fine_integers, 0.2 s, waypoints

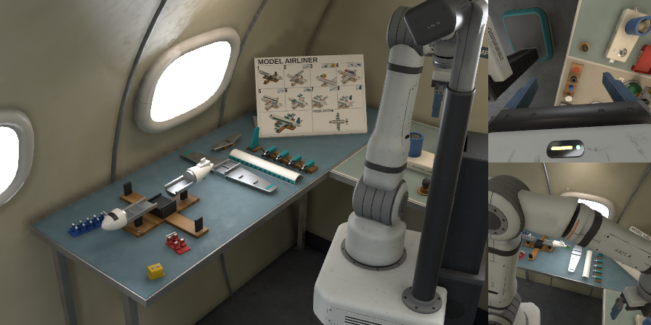R -28 -431 338, 0 0 -100, 0 -100 0, 110. Base. Camera -74 1318 1080, 30 -82 -49, -94 -34 0
-2827,-43081,33823,31413,1,44,11000,0,0,0

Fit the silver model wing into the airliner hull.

-2558,-43081,33806,31416,1,0,11000,2719,-3,-3
